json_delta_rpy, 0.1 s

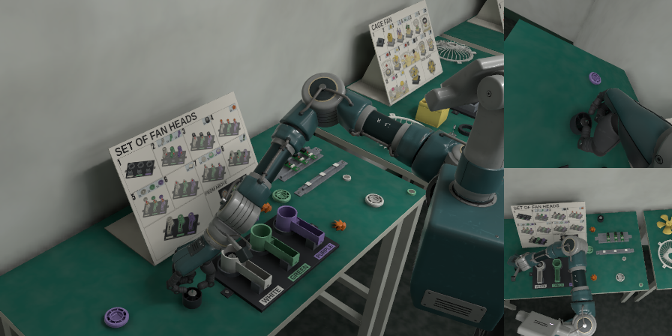R 550 72 33, 0 0 -100, 76 64 0, 13, tips 17 26 105, 18 65 106, 7 43 73, -10 40 65, -21 39 59. Base. Camera 150 927 1035, 26 -78 -57, -93 -36 7

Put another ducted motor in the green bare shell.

{"arm": {"position": {"x": -0.1, "y": -0.2, "z": -2.8}}}
